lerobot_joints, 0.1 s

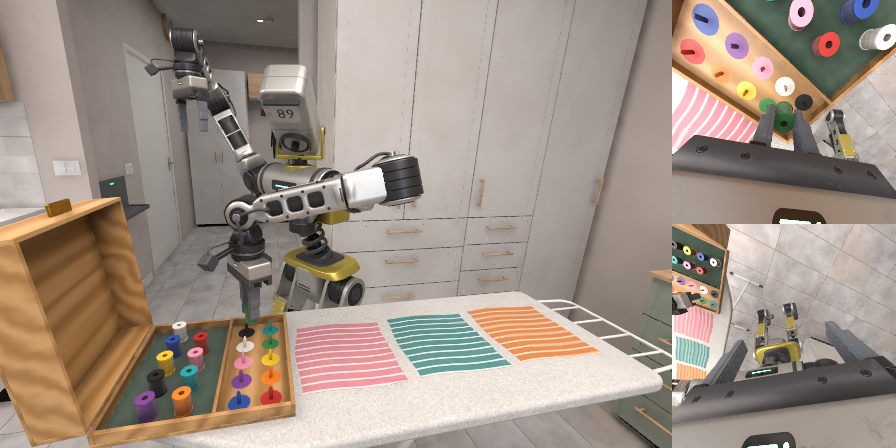R joints 163 25 -118 82 -28 109 -129, 316 -129 1338, 0 0 -100, 0 -100 0, 110. L joints 117 56 -122 115 100 -75 45, 398 242 967, 0 -1 -100, -15 -99 1, 24. Torso joints 418. Base. Camera 708 748 1310, -72 -64 -26, -67 74 2
{"right_j1.pos": 162.7, "right_j2.pos": 24.6, "right_j3.pos": -118.2, "right_j4.pos": 81.7, "right_j5.pos": -28.4, "right_j6.pos": 109.4, "right_j7.pos": -128.9, "right_grip.pos": 100, "left_j1.pos": 116.7, "left_j2.pos": 55.6, "left_j3.pos": -121.8, "left_j4.pos": 114.8, "left_j5.pos": 100.3, "left_j6.pos": -75.4, "left_j7.pos": 45.2, "left_grip.pos": 22, "t1.pos": 417.5, "forward.pos": 0.0, "left.pos": 0.0, "turn_left.pos": 0.0}

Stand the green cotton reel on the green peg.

{"right_j1.pos": 162.7, "right_j2.pos": 24.5, "right_j3.pos": -118.1, "right_j4.pos": 81.5, "right_j5.pos": -28.4, "right_j6.pos": 109.5, "right_j7.pos": -128.9, "right_grip.pos": 100, "left_j1.pos": 118.3, "left_j2.pos": 58.3, "left_j3.pos": -123.1, "left_j4.pos": 116.9, "left_j5.pos": 99.7, "left_j6.pos": -76.1, "left_j7.pos": 36.0, "left_grip.pos": 18, "t1.pos": 417.1, "forward.pos": 0.0, "left.pos": 0.0, "turn_left.pos": 0.0}
